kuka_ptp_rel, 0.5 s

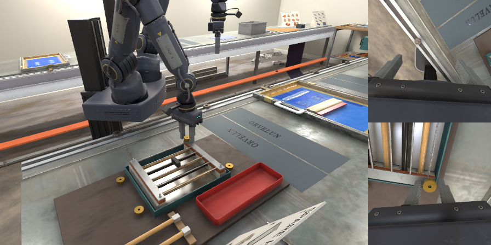R joints 22 28 -3 124 -42 25 137, 340 -332 75, 0 0 -100, -83 56 0, 35. L joints -33 27 -6 88 -16 75 34, 442 57 330, 0 0 -100, 0 -100 0, 110. Torso joints 591. Base. Camera 440 -1064 544, -13 87 -48, 99 13 -3

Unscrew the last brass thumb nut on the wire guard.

R: PTP_REL {A1 2.17, A2 0.00, A3 2.48, A4 -0.36, A5 -1.15, A6 1.02, A7 3.41}
R: GRIP(0.0)
L: PTP_REL {A1 -0.02, A2 -0.01, A3 0.00, A4 -0.06, A5 0.00, A6 0.08, A7 0.00}
